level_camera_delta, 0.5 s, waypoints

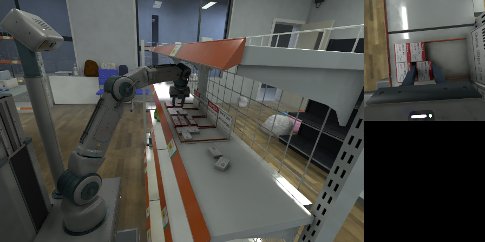R -8 307 1005, -7 93 37, 98 -1 21, 42. Base. Camera 1280, 2 38 93, 100 -5 0

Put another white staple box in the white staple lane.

R503476489501501496500 B500500500
